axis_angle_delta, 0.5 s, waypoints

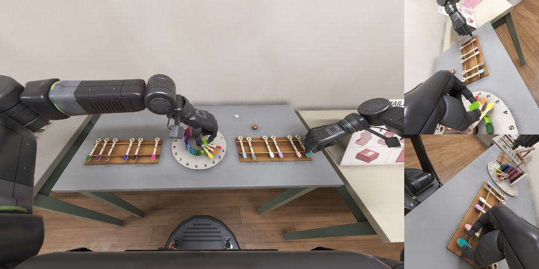R 395 -468 899, 0 0 -100, -9 100 0, 8, tips 15 30 124, 15 64 125, 6 43 74, -10 40 66, -21 39 60. L 367 -13 1008, 0 0 -100, -24 97 0, 3, tips 15 -34 124, 16 -59 125, 7 -43 66, -9 -41 59, -20 -38 55. Base. Head 0 49. Camera 86 -3 1388, 63 0 -77, 0 -100 0

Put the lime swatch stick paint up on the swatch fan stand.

right position: 0.0 0.0 0.0; gripper: 0.9; thumb: 0.0 0.0 0.0; index: 0.0 0.0 0.0; middle: 0.0 0.0 0.0; ring: 0.0 0.0 0.0; little: 0.1 0.0 -0.1
left position: 0.2 -0.1 -1.3; gripper: 0.0; thumb: 0.2 -1.1 -0.3; index: 0.2 1.0 -0.3; middle: 0.0 0.0 0.0; ring: 0.0 0.0 0.0; little: 0.0 -0.1 0.0
base: 0.0 0.0 0.0
head: 0.0 -0.2
